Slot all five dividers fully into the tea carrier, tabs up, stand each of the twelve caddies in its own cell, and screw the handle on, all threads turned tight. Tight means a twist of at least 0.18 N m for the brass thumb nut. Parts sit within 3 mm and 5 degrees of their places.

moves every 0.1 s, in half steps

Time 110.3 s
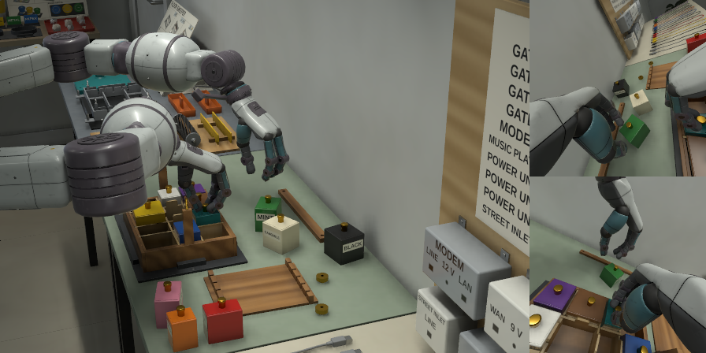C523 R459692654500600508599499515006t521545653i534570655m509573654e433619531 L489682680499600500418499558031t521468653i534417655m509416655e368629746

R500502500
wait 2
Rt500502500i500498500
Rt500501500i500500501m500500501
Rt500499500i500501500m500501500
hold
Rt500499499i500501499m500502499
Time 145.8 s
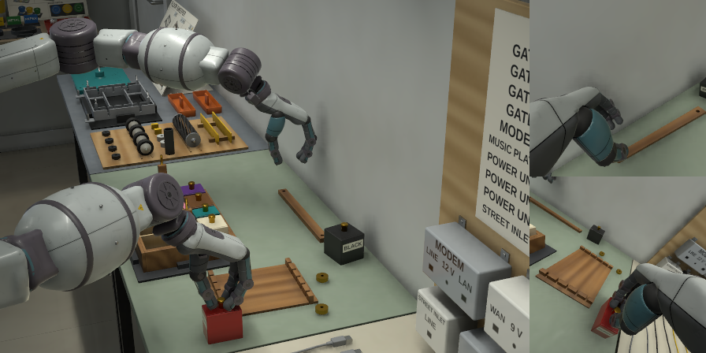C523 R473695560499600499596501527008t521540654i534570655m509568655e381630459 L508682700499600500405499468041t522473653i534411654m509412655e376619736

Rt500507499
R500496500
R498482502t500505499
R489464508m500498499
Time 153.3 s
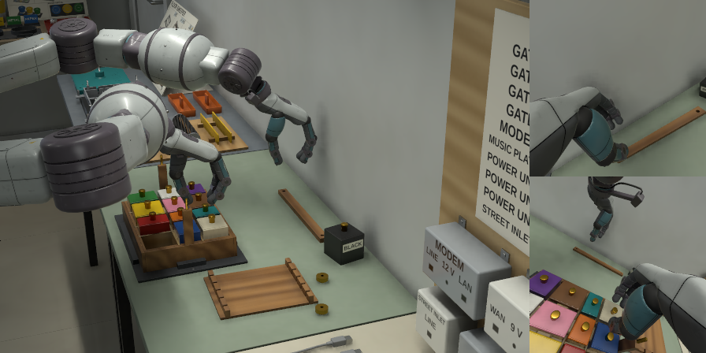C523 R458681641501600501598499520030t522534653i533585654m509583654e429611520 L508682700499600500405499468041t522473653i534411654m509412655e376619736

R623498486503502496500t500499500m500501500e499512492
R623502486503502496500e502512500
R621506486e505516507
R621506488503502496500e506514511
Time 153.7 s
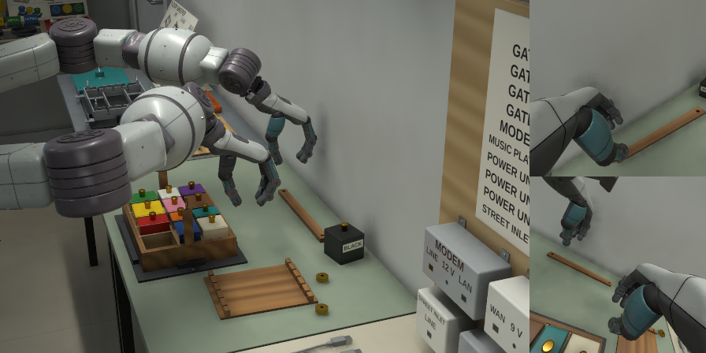C523 R488681638502600501598497519031t522533653i533584654m509583654e429614520 L508682700499600500405499468041t522473653i534411654m509412655e376619736

R623508486503502494500e509514520
R623510486501502494500e511516524
R621512488501502496500e513518532
R621514488503502496500e515518537
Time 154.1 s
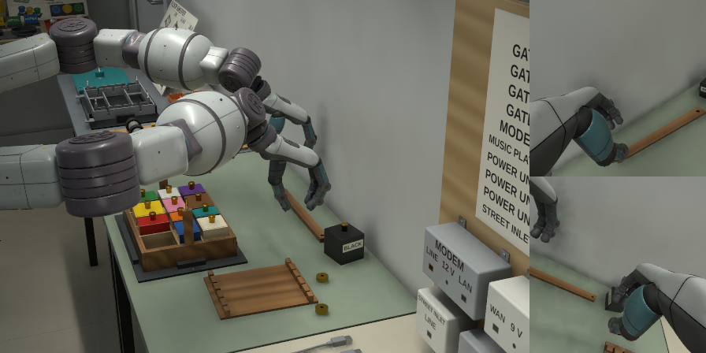C523 R514683635504600501598496517031t522533653i533584654m509583654e432617526 L508682700499600500405499468041t522473653i534411654m509412655e376619736

R615518489503502494500
R605524489
R576524493501502496500
R545522495
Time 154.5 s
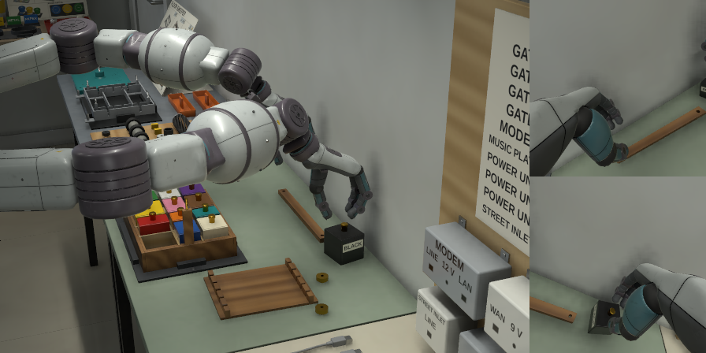C523 R534688632505600502599495516031t522533653i533584654m509584654e435622535 L508682700499600500405499468041t522473653i534411654m509412655e376619736

R520514499
hold
hold
hold
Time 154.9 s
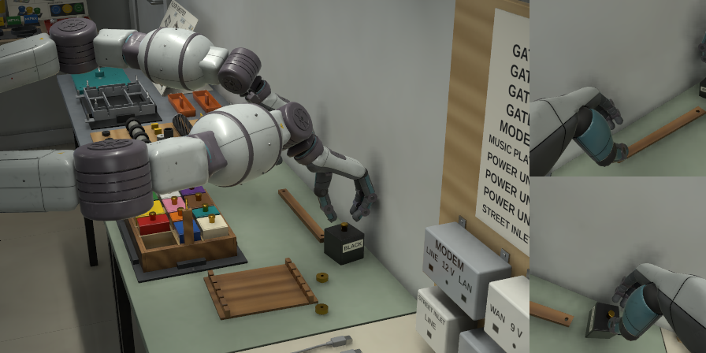C523 R536689632506600502599494516031t522533653i533584654m509584654e435623536 L508682700499600500405499468041t522473653i534411654m509412655e376619736

hold
hold
R500510500t500502500i500498500m500497500e500494502
R500518502t500504500i500497500m500495500e501502504
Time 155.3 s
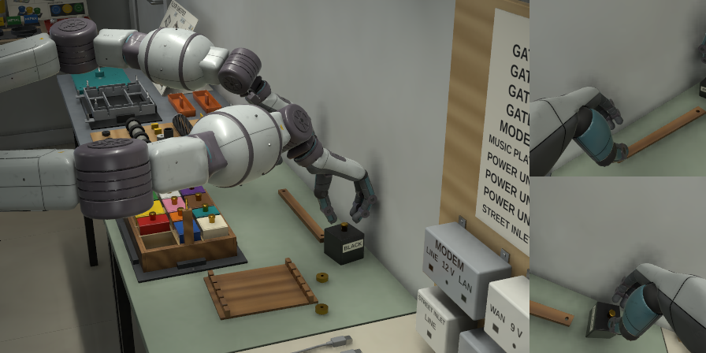C523 R536690632506600502599494516029t522533653i533583654m509582654e435623536 L508682700499600500405499468041t522473653i534411654m509412655e376619736

R500522502i500497500e501506504
R502524502t500503500i500496500m500495500e501510504
R502518502t500503500m500495500
R500520502i500496500m500495500
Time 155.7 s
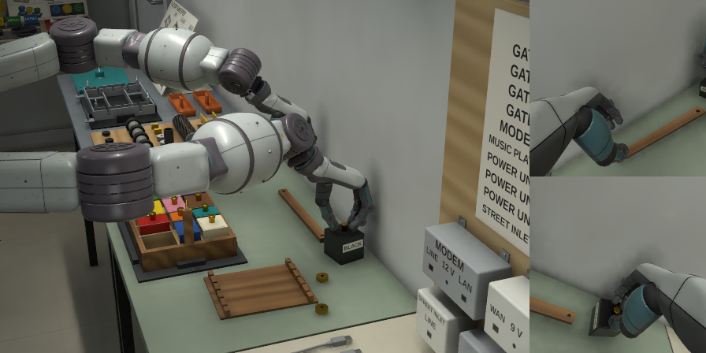C523 R536695633506600502599494516020t522538653i533579654m509576654e435625537 L508682700499600500405499468041t522473653i534411654m509412655e376619736

R500508502t499503500i500496500m500495500
Rt499503500m500495500
R500504500t500503500i500496500m500495500
Rt500503500i500496500m500495500
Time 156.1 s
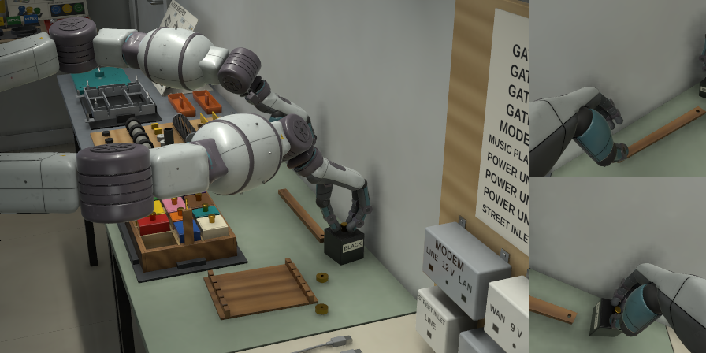C523 R536695633506600502599494516012t521540653i533575654m509571655e435625537 L508682700499600500405499468041t522473653i534411654m509412655e376619736

Rt500504500i500496500m500501500
Ri500496500
Rt500504500i500496500
Rt500501500i500501500m500498500
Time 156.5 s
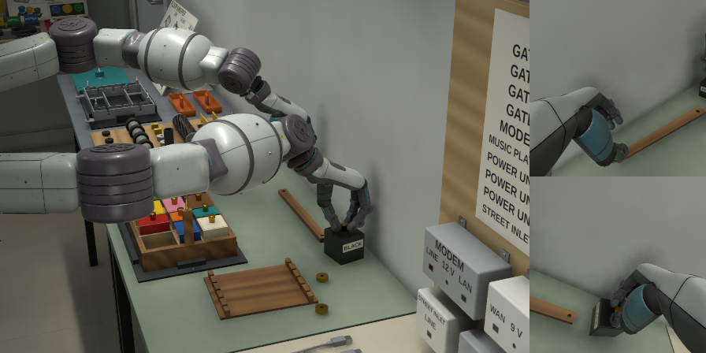C523 R536695633506600502599494516009t521543653i534571655m509572655e435625537 L508682700499600500405499468041t522473653i534411654m509412655e376619736

Rt501504499i500499499m500496499
R500502500
R492488501500496500500t501505498i500497499m499496498
R475472504500492500500m499496499
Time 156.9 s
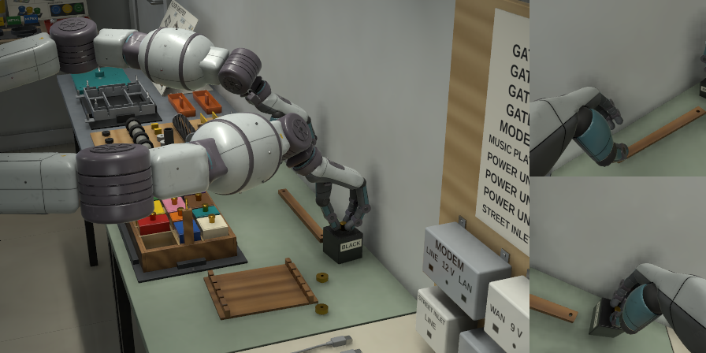C523 R535695633506600502598494517007t522543653i534572654m509570655e435625536 L508682700499600500405499468041t522473653i534411654m509412655e376619736

R445458514500480498500t500504499m500497499
R417452526500468498500t500503500m500499500e487472454
R400452536500462500500
R395454539500458502500t500505499
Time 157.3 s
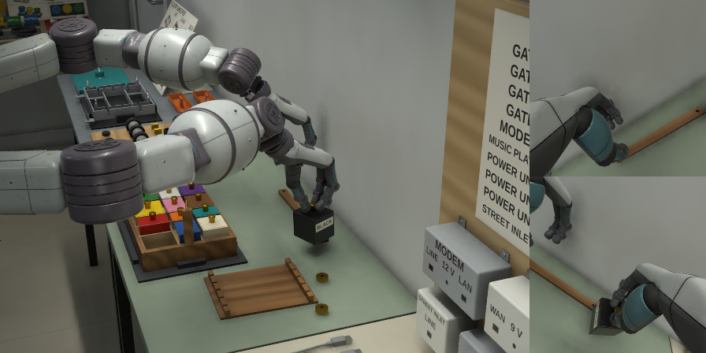C523 R516684639507600504591492540006t522543653i534571654m509569655e432620527 L508682700499600500405499468041t522473653i534411654m509412655e376619736

R395456541500458502500m500498499
R394456543500458502500i499497499e488478474 Le500502500
R393456539500458502500e489478478
R392456534502456502500e489480478
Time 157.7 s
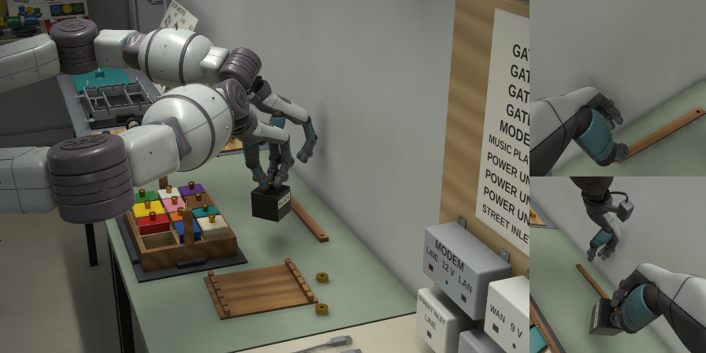C523 R493675648506600505574492567006t522544653i534571654m509569654e430616521 L508682700499600500405499468041t522473653i534411654m509412655e376620736

R391458528501456504500
R390452520499456504500
R387458509499454504500
R387456497502454502500e483494463
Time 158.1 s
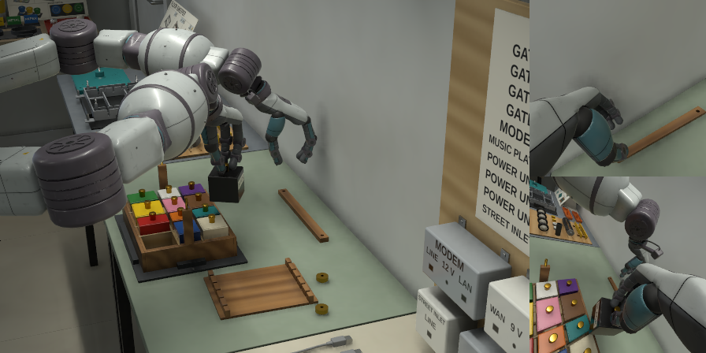C523 R469665652503600506548493587006t522544653i534571654m509569654e427614515 L508682700499600500405499468041t522473653i534411654m509412655e376620736

R390460479502456502500e480494459
R392460464499456504500e475498448
R399464446499458504500e471508439
R409470432499462504500e465512434
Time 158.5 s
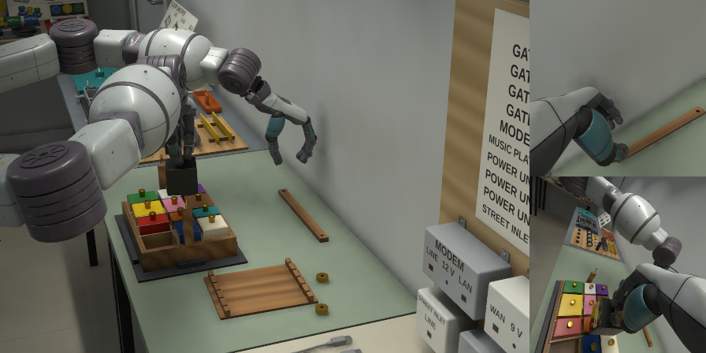C523 R446657643502600507519492598006t522544653i534571654m509569654e422614504 L508682700499600500405499468041t522473653i534411654m509412655e376620736

R426478426499470504500e462514432
R446488431499476504500
R468510455499486504500
R487538478497494504500
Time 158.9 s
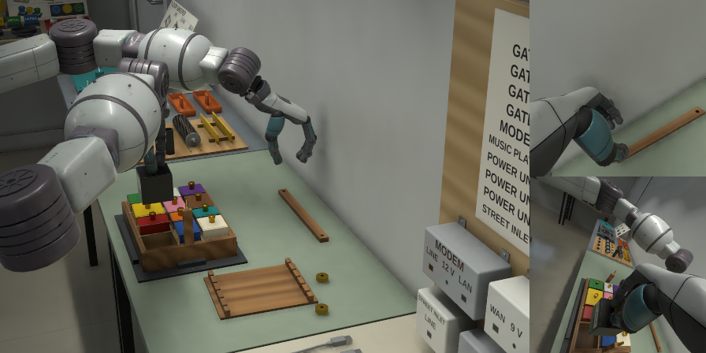C523 R436656631500600508505492600006t522544653i534571654m509569654e414617491 L508681700499600500405499468041t522473653i534411654m509412655e376620736

R499568494
R502584500500498502500e501530494
R500574500e500520498
R498550498
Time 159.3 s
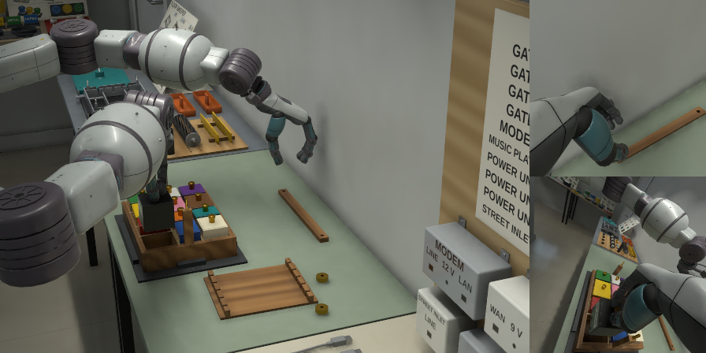C523 R436673630499600507503493600006t522544653i534571654m509569654e414623490 L508682700499600500405499468041t522473653i534411654m509412655e376620736

R498524498
hold
hold
hold
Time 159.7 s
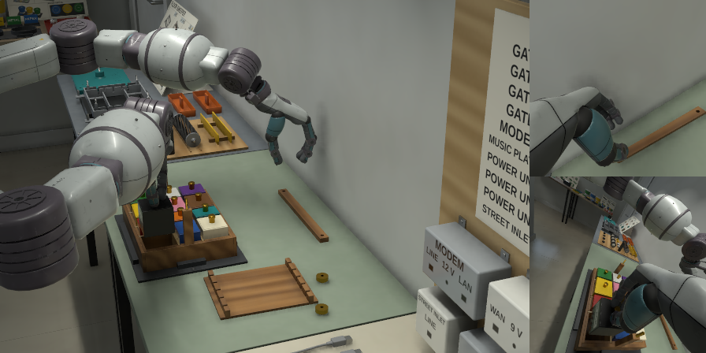C523 R435675630499600507503493600006t522544653i534571654m509569654e414624490 L508682700499600500405499468041t522473653i534411654m509412655e376620736

R500506500498500498500
R500512498497498495500
R500520498
R500524500498500498500
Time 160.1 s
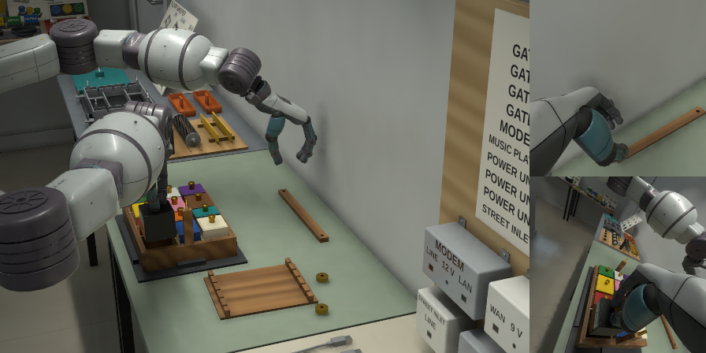C523 R435678630501600505503495600006t522544653i534571654m509569654e415625490 L508682700499600500405499468041t522473653i534411654m509412655e376620736

R500524500
R500520500
R498518500
R498514500
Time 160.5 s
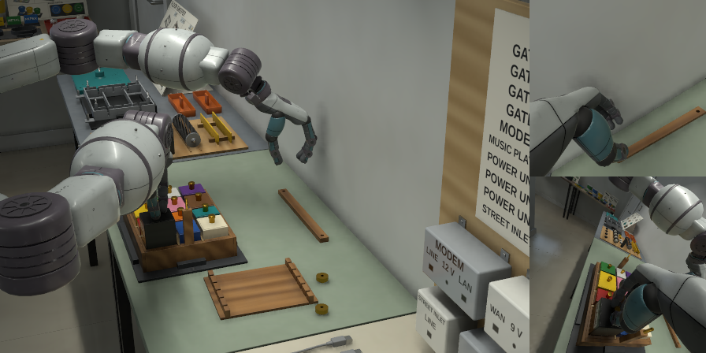C523 R435682630501600505503495600006t522544653i534571654m509569654e415627490 L508682700499600500405499468041t522473653i534411654m509412655e376620736

R500508500
hold
hold
hold
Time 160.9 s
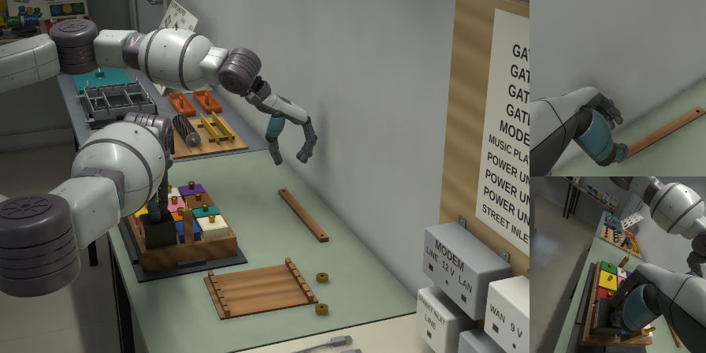C523 R435683630501600505503495600006t522544653i534571654m509569654e415627490 L508682700499600500405499468041t522473653i534411654m509412655e376620736

R500512500
R500526500
R500534500e500510498
R500532500e500506500
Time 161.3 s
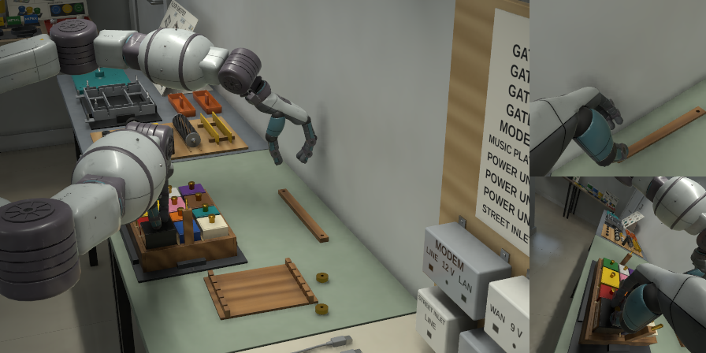C523 R436689630501600505503495600006t522544653i534571654m509569654e415629490 L508682700499600500405499468041t522473653i534411654m509412655e376620736

R500524500
R500514500
hold
hold
hold
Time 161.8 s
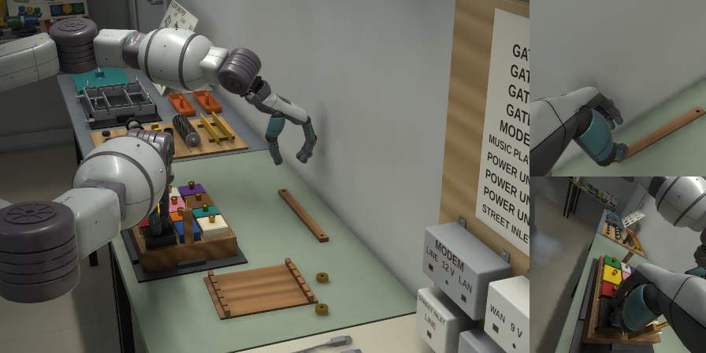C523 R435691630501600505503495600006t522544653i534571654m509569654e415630490 L508682700499600500405499468041t522473653i534411654m509412655e376619736

hold
R500502500t500503499i500498500m500499500 L504512488
Rt500499500i500499500m500499500 L508528475
Ri500501500m500501500 L514552458
Rt500499500 L520568446e527528466
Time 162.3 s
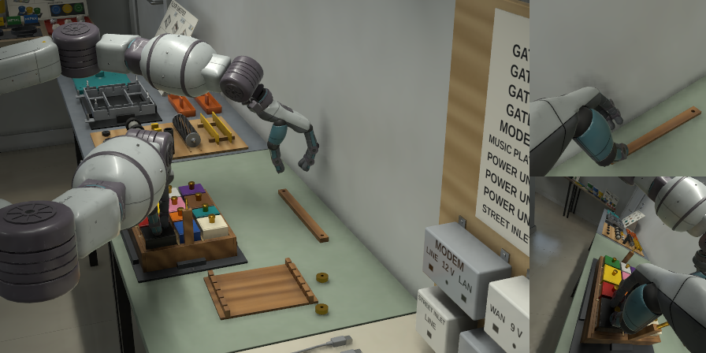C523 R435691630502600505503495600007t521543653i534571654m509569655e415630490 L509688695499600500405499468041t522473653i534411654m509412655e379622733

Rt500499500i500502500m500502500 L519574442e532530460
R500498498i500502500m500502500 L518570448e528534464
R500482500t500494500i500506500m500506500e500490500 L512554463e520528473
R499464496t500492500i500510500m500513500e495482493 L505538481
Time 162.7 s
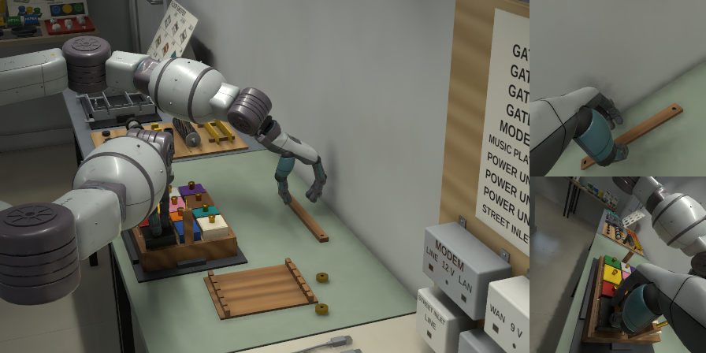C523 R436690630501600505503495600012t521541653i534575654m509572654e415630490 L513703684498600500405498468041t522473653i534411654m509412655e385629725

R501454468500506500500t500490500i500512500m500514500e476482470 L503514492
R504462434500512502500i500507500m500509500e454490443
R516474407500518502500e436494426 L498498498
R530490393498524500500
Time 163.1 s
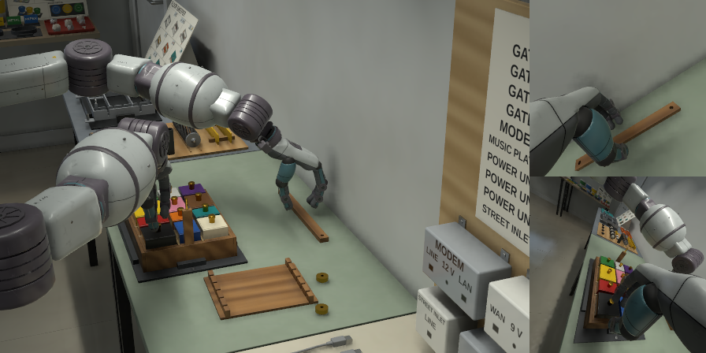C523 R436682620501600505509495599032t521532653i534585654m509585654e406627479 L514705684499600500405499468041t522473653i534411654m509412655e386630724

R550504396498530502500
R567510407498532502500
R583516421498534502500
R591520433498534502500 L502500502
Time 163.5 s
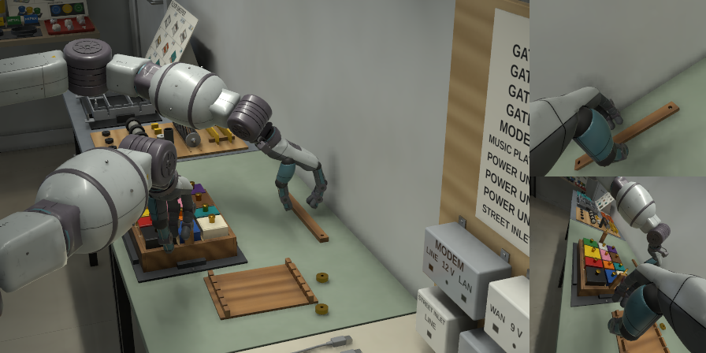C523 R451684596501600504534496594033t521531653i534585654m509585654e394630467 L513705683499600500405499468041t522473653i534411654m509412655e386630724

R599524444496534499500e498498498
R606526455496534499500
R612524468498534500500
R613526474498534500500
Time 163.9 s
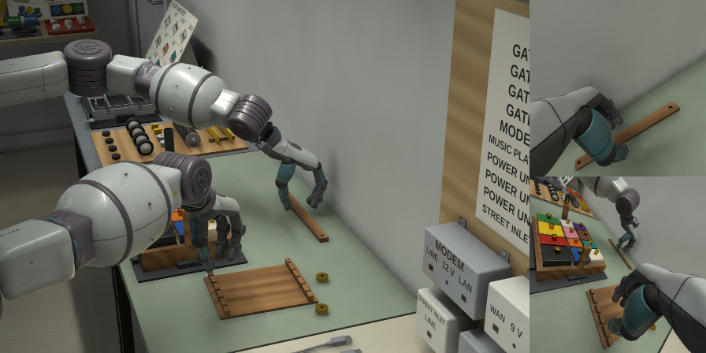C523 R473689586500600502557498582033t521531653i534585654m509585654e395630469 L513704684499600500405499468041t522473653i534411654m509412655e386630724

R614530481498532500500e541498536
R616530485498532498500
R615530487496532497500
R613532487496530497500
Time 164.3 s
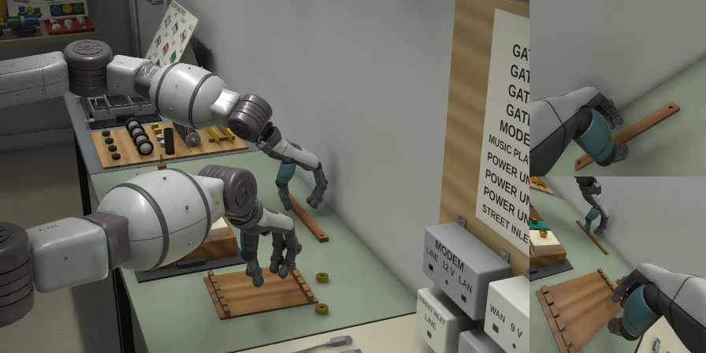C523 R498696581499600500575500566033t521531653i534585654m509585654e404631477 L514705684499600500405499468041t522473653i534411654m509412655e386630724

R607534488498528498500e543502549
R595534486498528498500
R571526486498522498500
R542524490498512498500
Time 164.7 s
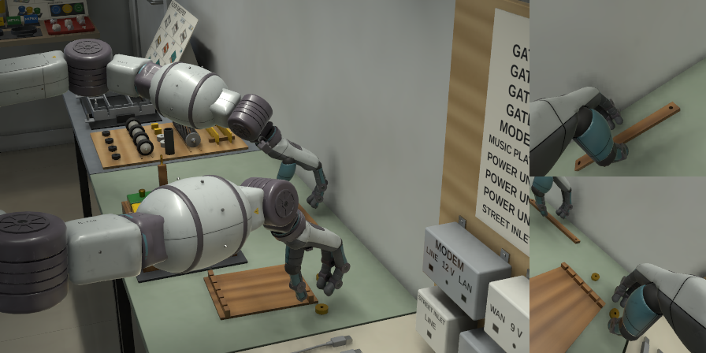C523 R517703577498600500586502550033t521531653i534585654m509585654e413632487 L514705684499600500405499468041t522473653i534411654m509412655e386630724

R521510497
R506504501500502498500
R500500502
hold
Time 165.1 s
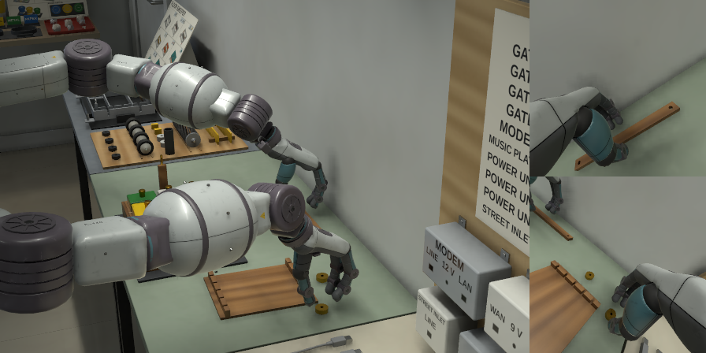C523 R520704577499600500588501548033t521531653i534585654m509585654e414633488 L513705684499600500405499468041t522473653i534411654m509412655e386630724

hold
hold
L500508500
L500514500
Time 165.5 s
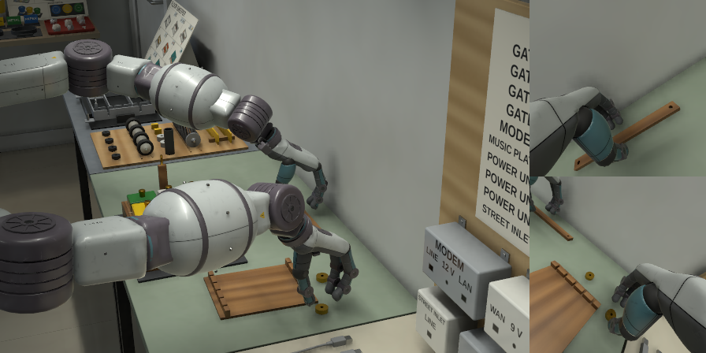C523 R520704577499600500588501548033t521531653i534585654m509585654e414633488 L514705684499600500405499468041t522473653i534411654m509412655e386630724

L502518500
L502518500
L500520500
L500516500
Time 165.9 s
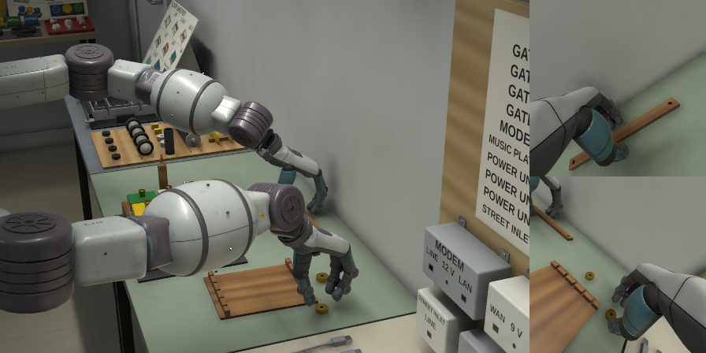C523 R520704577499600500588501548033t521531653i534585654m509585654e414633488 L514710684499600500405499468041t522473653i534411654m509412655e386633724

L500508500
hold
hold
L502502500500502498500t500496500i500503500m500504500
Lt500494500i500504500m500505500
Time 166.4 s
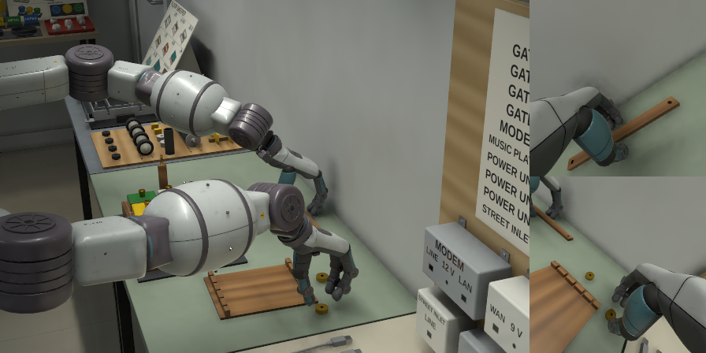C523 R520704577499600500588501548033t521531653i534585654m509585654e414633488 L514710684500600500405500468041t522473653i534412654m509412655e386633724

L500502500500502500500i500504500m500505500
Lt500495500i500504500m500505500
Lt500495500i500504500m500505500
Li500504500m500505500
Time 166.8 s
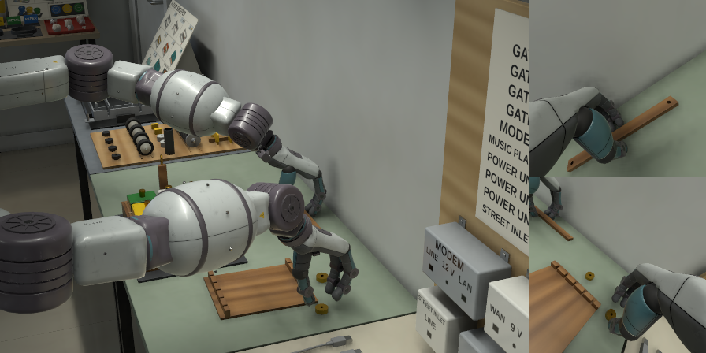C523 R520704577499600500588501548033t521531653i534585654m509585654e414633488 L514710684499600500405499469029t522468653i534417654m509419655e386634724

Lt500495500i500504500m500506500
Lt500495500i500504500m500506500
Lt500495499i500504500m500506499
Lt500497499i500504500m500501499
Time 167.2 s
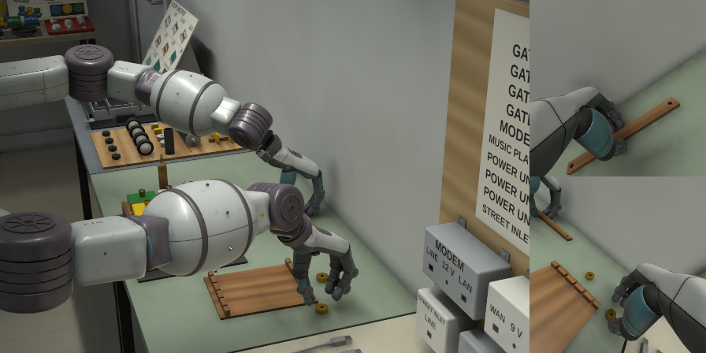C523 R520704577499600500588501548033t521531653i534585654m509585654e414633488 L514710684499600500405499469021t522464654i534422654m509425655e386634724

Lt500499499i500504500
Li500505500
Lt500497500i499500500m500501500
L500500500t500493499i499501499m500503499
L500488500t500490498i499502499m500504499
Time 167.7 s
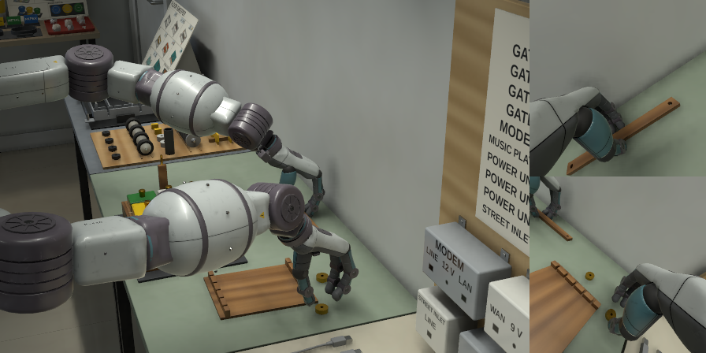C523 R520704577499600500588501548033t521531653i534585654m509585654e414633488 L514710684499600500405499469020t522464653i533424655m509425654e386634724

L496474499
L475458490i500504499m500505499
L450450482m500505498e477460535
L427440473e467446544
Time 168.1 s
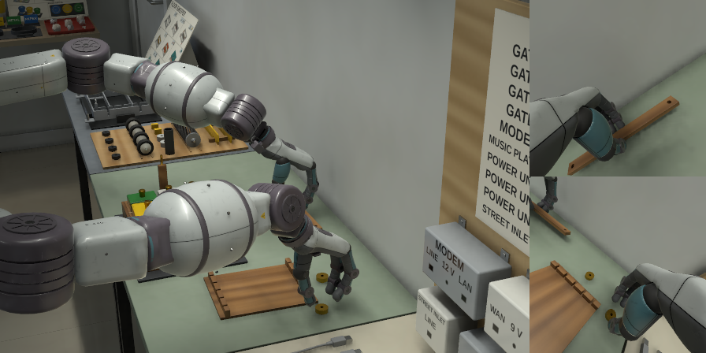C523 R520704577499600500588501548033t521531653i534585654m509585654e414633488 L509702682500600500405500469018t522463653i534424655m509425655e383628728

L414434469e461444547
L406432464e459448544
L406432464e462452541
L404440463e462458535
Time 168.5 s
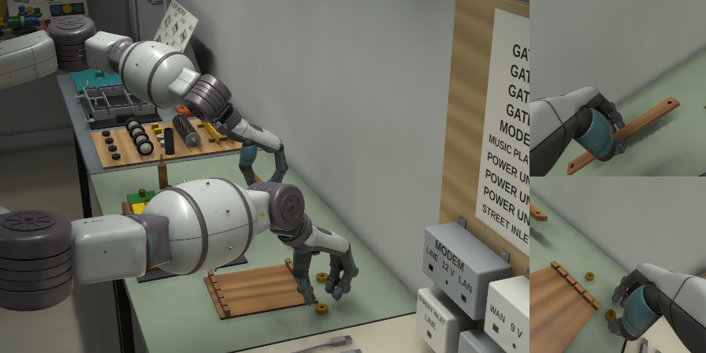C523 R520704577499600500588501548033t521531653i534585654m509585654e414633488 L489688675501600500405501469018t522463653i534424655m509425654e374617738

L402438463e463458531
L402434463e464456527
L400442463499498504500e466456521
L401444461e469458518
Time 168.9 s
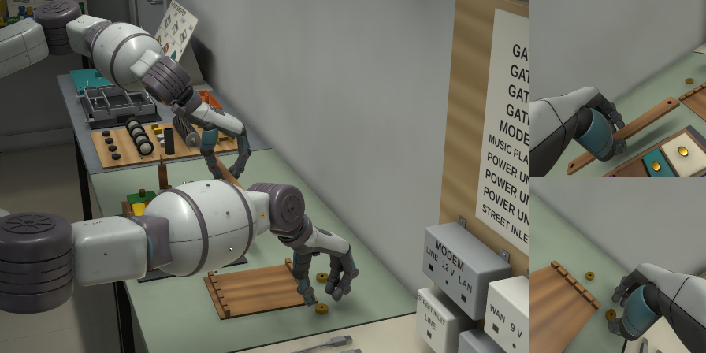C523 R520704577499600500588501548033t521531653i534585654m509585654e414633488 L467675667501600500405501469018t522463653i534424655m509425654e365608745

L401444461e469460516
L400452463e472466514
L406466466499500504500e476472511
L433486474e487482504
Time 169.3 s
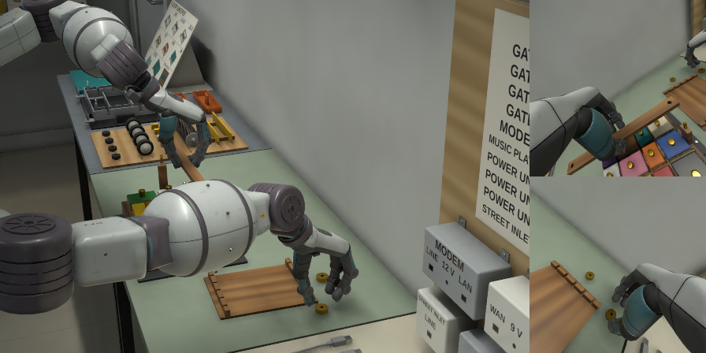C523 R520704577499600500588501548033t521531653i534585654m509585654e414633488 L446665659501600500405501468018t522463653i534424655m509425654e359601748

L460504484e496494501
L483510491
hold
L500500500
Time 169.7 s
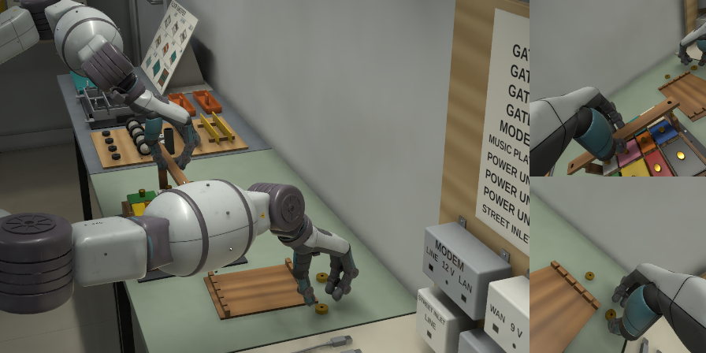C523 R520704577499600500588501548033t521531653i534585654m509585654e414633488 L441666657500600500405500468018t522463653i534424655m509425654e358600749

hold
hold
hold
L500510502500502502500
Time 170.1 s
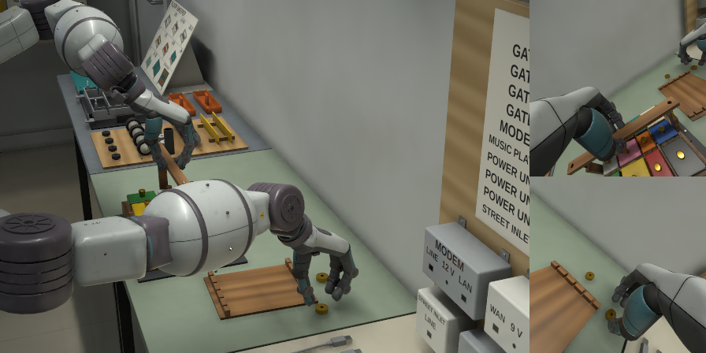C523 R520704577499600500588501548033t521531653i534585654m509585654e414633488 L441666657499600500405499468018t522463653i534424655m509425654e358600749

L502520502502504502500
L502522502502504502500
L500516502
L498512502
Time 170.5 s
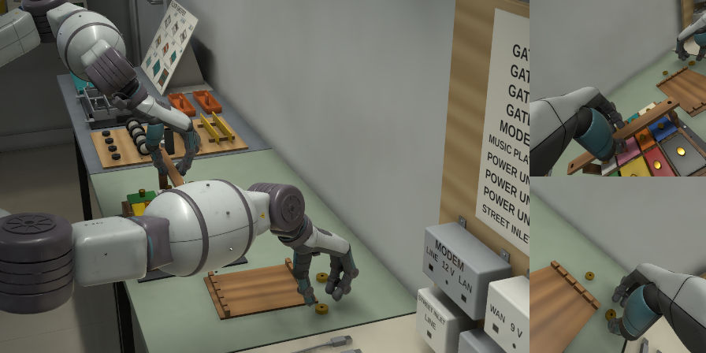C523 R520704577499600500588501548033t521531653i534585654m509585654e414633488 L441670658498600501404498471018t522463653i534424655m509425654e359603749

L498510500
L500506498t501492498m499505498
hold
hold
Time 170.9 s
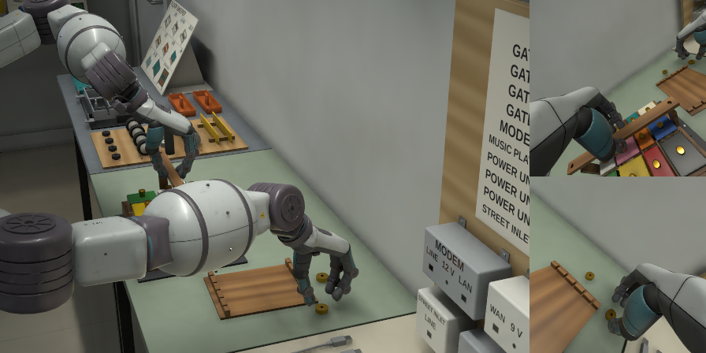C523 R520704577499600500588501548033t521531653i534585654m509585654e414633488 L441671657498600501404498471018t522463653i534424655m509425654e359603749

L500500500
L500502500
L500508500
L500516500
L502520500e502504500
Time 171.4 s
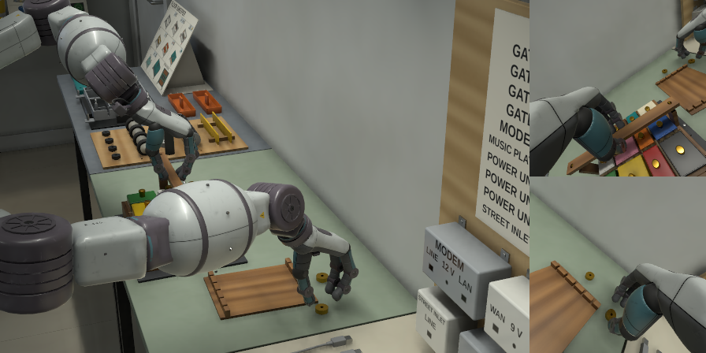C523 R520704577499600500588501548033t521531653i534585654m509585654e414633488 L441673657498600501404498471018t522463653i534424655m509425654e359605749

L502518498
L500514498
L500510500
L500504500
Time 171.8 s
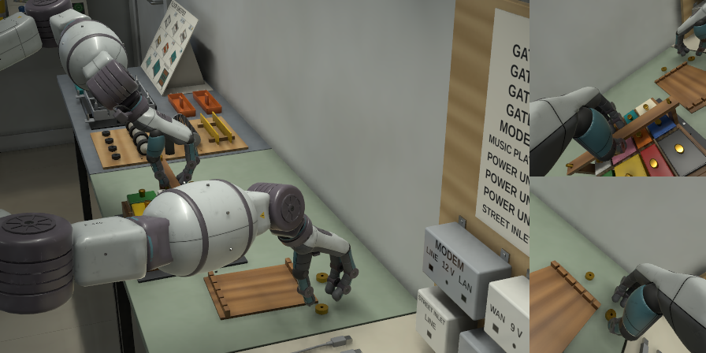C523 R520704577499600500588501548033t521531653i534585654m509585654e414633488 L441676657498600501404498471018t522463653i534424654m509425654e360605749

hold
hold
R500510500
R500518500
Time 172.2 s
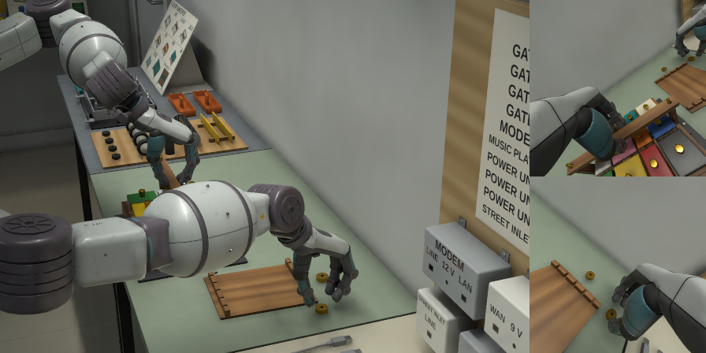C523 R520705577499600500588501548033t521531653i534585654m509585654e414633488 L441676657498600501404498471018t522463653i534424654m509425654e360605749

R500524500
R500524500
R500522500
R502518500e503498505
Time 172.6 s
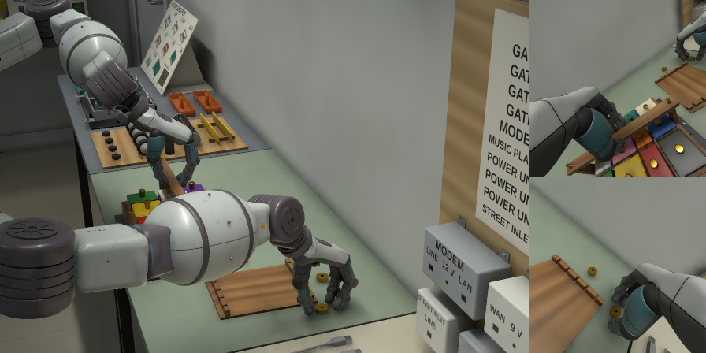C523 R520710577499600500588501548033t521531653i534585654m509585654e414635489 L441676657498600501404498471018t522463653i534424654m509425654e360605749

hold
R500502500
hold
hold
